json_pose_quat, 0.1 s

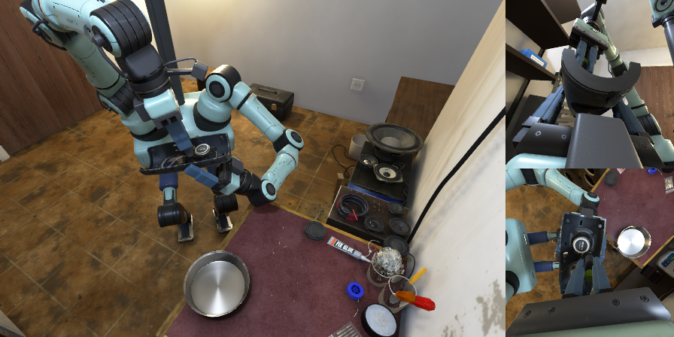R 360 11 305, -2 22 -98, 100 8 -1, 15. L 338 28 242, -13 -72 69, -97 25 8, 88. Camera 823 35 624, -71 20 -67, 27 96 -1
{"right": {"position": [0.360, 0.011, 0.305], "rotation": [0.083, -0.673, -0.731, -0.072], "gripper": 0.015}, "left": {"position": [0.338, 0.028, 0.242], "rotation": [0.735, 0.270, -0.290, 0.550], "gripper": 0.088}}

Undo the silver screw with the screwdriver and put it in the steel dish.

{"right": {"position": [0.361, 0.011, 0.305], "rotation": [0.101, -0.870, -0.481, -0.042], "gripper": 0.000}, "left": {"position": [0.338, 0.028, 0.243], "rotation": [0.736, 0.269, -0.290, 0.550], "gripper": 0.078}}
